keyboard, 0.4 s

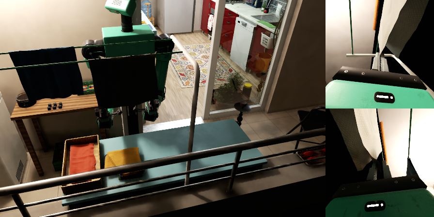R -319 715 1086, 7 -96 -26, -25 -27 93, 18. L -57 731 1172, 8 -95 -30, 23 31 -92, 2. Base. Camera 2013, 0 58 82, 100 -1 0

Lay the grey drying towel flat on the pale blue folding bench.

R> d1 r4 s1 L> x2
